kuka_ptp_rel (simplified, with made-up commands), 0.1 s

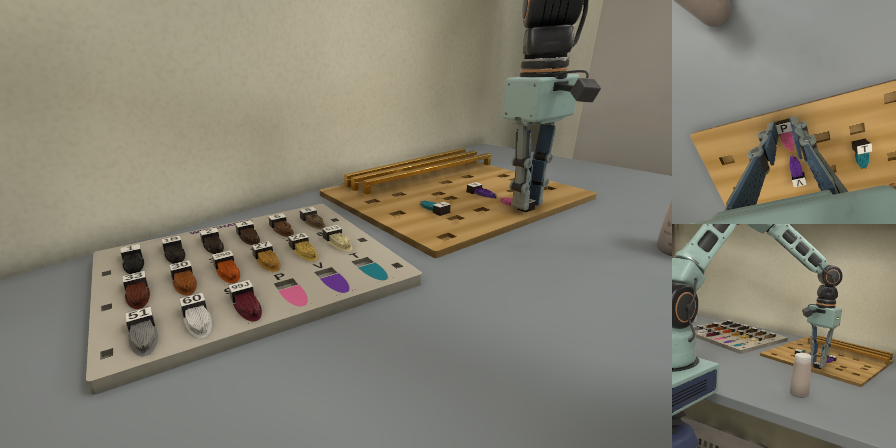R joints -4 41 -44 99 32 55 134, 468 -235 38, -4 1 -100, 12 99 0, 23. Torso joints 352. Base. Camera 156 405 275, 73 -56 -40, -62 -78 -4

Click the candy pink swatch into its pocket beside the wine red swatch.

PTP_REL {A1 -0.16, A2 -0.31, A3 -0.24, A4 -0.08, A5 -0.23, A6 0.36, A7 0.14}
GRIP(0.0)
